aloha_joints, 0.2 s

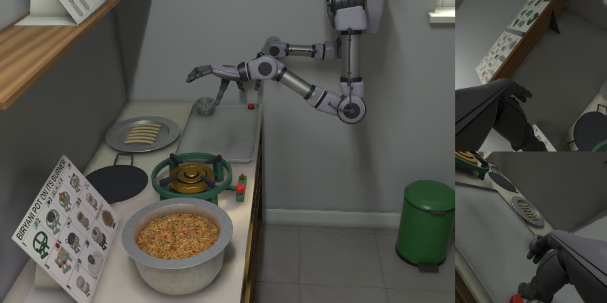R joints -17 11 112 16 -55 -15, 392 -301 133, 5 -5 -100, 96 27 4, 46, tips 15 16 124, 23 77 125, 5 77 125, -11 40 66, -27 38 60. L joints -10 15 132 0 -45 0, 497 322 400, 65 17 -74, -76 20 -62, 96, tips 15 12 123, 26 -105 124, 5 -106 125, -16 -106 122, -40 -102 103. Torso joints 587. Base. Camera 227 1934 1122, 11 -86 -51, -99 -10 -4
[-0.176, 0.259, 2.302, -0.004, -0.779, -0.001, 1.00, 0.015, 0.012, 0.123, 0.026, -0.105, 0.124, 0.005, -0.106, 0.125, -0.016, -0.106, 0.122, -0.040, -0.102, 0.103, -0.295, 0.189, 1.948, 0.279, -0.968, -0.256, 0.47, 0.015, 0.016, 0.124, 0.023, 0.077, 0.125, 0.005, 0.077, 0.125, -0.011, 0.040, 0.066, -0.027, 0.038, 0.060, 0.587, 0.000, 0.000, 0.000]

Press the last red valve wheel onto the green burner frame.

[-0.176, 0.257, 2.302, -0.004, -0.780, -0.002, 1.00, 0.015, 0.012, 0.123, 0.026, -0.105, 0.124, 0.005, -0.106, 0.125, -0.016, -0.106, 0.122, -0.040, -0.102, 0.103, -0.294, 0.198, 1.918, 0.267, -0.940, -0.264, 0.48, 0.015, 0.016, 0.124, 0.023, 0.077, 0.125, 0.005, 0.078, 0.125, -0.011, 0.040, 0.066, -0.027, 0.038, 0.060, 0.587, 0.000, 0.000, 0.000]
